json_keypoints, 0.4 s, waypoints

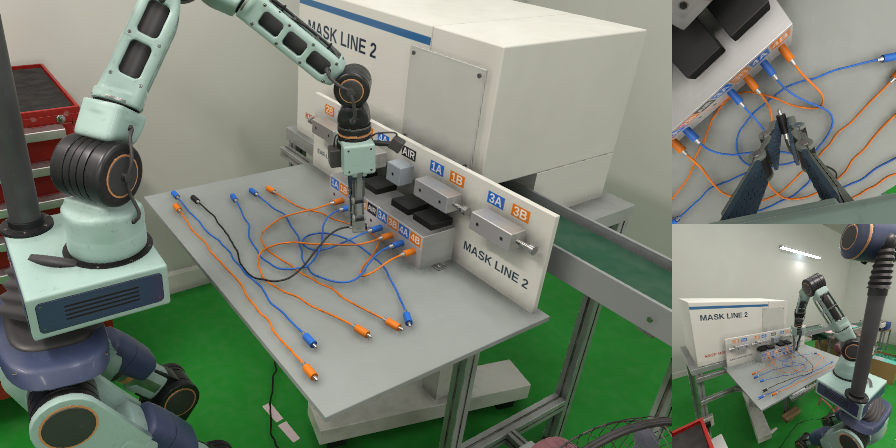R 500 -80 100, 9 -3 -100, -38 -93 0, 12. Base. Camera -151 -991 696, 48 73 -48, 85 -53 5
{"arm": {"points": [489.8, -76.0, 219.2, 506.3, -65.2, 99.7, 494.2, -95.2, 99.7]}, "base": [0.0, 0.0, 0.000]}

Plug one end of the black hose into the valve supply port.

{"arm": {"points": [527.0, -9.1, 191.3, 538.9, 0.6, 71.8, 537.2, -19.6, 71.7]}, "base": [-0.1, 0.0, 0.000]}
